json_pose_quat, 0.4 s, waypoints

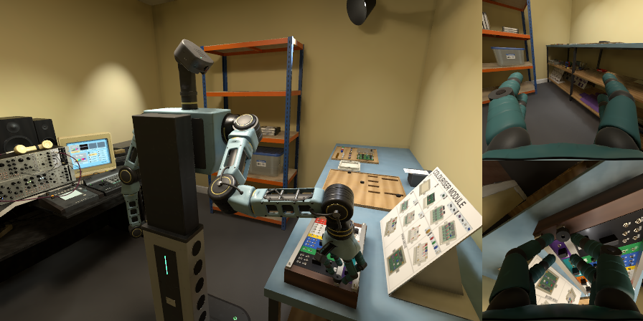R -134 -599 935, 22 -11 -97, 46 89 0, 23, tips 19 -20 131, 19 20 131, -19 19 131, -19 -19 131. L 204 261 733, 83 -54 10, -55 -83 4, 112, tips 19 66 131, 19 -66 131, -19 -66 131, -19 66 131. Base. Camera -730 -601 1401, 86 42 -28, 44 -90 -2
{"right": {"position": [-0.134, -0.599, 0.935], "rotation": [0.122, 0.236, 0.964, -0.028], "gripper": 0.023, "thumb": [0.019, -0.020, 0.131], "index": [0.019, 0.020, 0.131], "middle": [-0.019, 0.019, 0.131], "ring": [-0.019, -0.019, 0.131]}, "left": {"position": [0.204, 0.261, 0.733], "rotation": [0.225, 0.647, -0.179, 0.706], "gripper": 0.112, "thumb": [0.019, 0.066, 0.131], "index": [0.019, -0.066, 0.131], "middle": [-0.019, -0.066, 0.131], "ring": [-0.019, 0.066, 0.131]}, "base": [0.000, 0.000, 0.000]}

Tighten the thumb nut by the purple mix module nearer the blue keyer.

{"right": {"position": [-0.133, -0.595, 0.933], "rotation": [0.129, 0.111, 0.985, -0.011], "index": [0.019, 0.019, 0.131]}, "left": {"rotation": [0.225, 0.648, -0.179, 0.706]}, "base": [-0.001, 0.000, 0.000]}
